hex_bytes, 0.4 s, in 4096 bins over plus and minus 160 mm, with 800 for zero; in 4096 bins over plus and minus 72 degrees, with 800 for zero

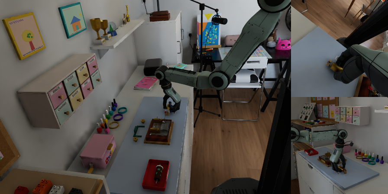R 63 761 1165, -39 92 9, 89 40 -20, 25, tips 19 33 149, 31 77 150, 9 77 150, -13 48 80. Camera 1658, -6 49 87, 99 12 0

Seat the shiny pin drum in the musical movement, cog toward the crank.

7FF7F77E8800800800EE38038C07CE7F37AD7E97F47A67E68008017B9
